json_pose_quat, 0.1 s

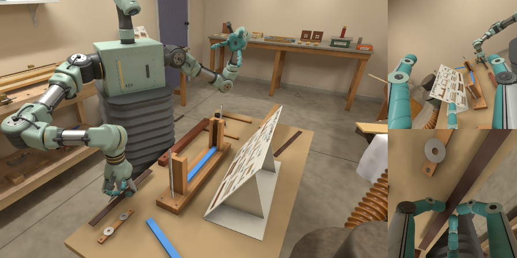R 469 -210 21, 0 0 -100, -86 -51 0, 21, tips 0 -23 133, 13 9 132, -13 9 131. L 265 394 428, 63 -78 -7, -78 -63 -1, 142, tips 0 82 147, 71 -41 147, -71 -41 147. Base. Camera 1142 -307 651, -75 43 -50, 50 87 0
{"right": {"position": [0.469, -0.210, 0.021], "rotation": [0.002, -0.869, 0.494, 0.000], "gripper": 0.021, "thumb": [0.000, -0.023, 0.133], "index": [0.013, 0.009, 0.132], "middle": [-0.013, 0.009, 0.131]}, "left": {"position": [0.265, 0.394, 0.428], "rotation": [0.290, 0.658, -0.320, 0.618], "gripper": 0.142, "thumb": [0.000, 0.082, 0.147], "index": [0.071, -0.041, 0.147], "middle": [-0.071, -0.041, 0.147]}, "base": [0.000, 0.000, 0.000]}

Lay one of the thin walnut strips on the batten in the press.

{"right": {"position": [0.468, -0.207, 0.027], "rotation": [0.005, -0.869, 0.494, -0.006], "gripper": 0.006, "thumb": [0.000, -0.019, 0.131], "index": [0.012, 0.007, 0.131], "middle": [-0.012, 0.007, 0.131]}, "left": {"rotation": [0.289, 0.658, -0.320, 0.617]}}
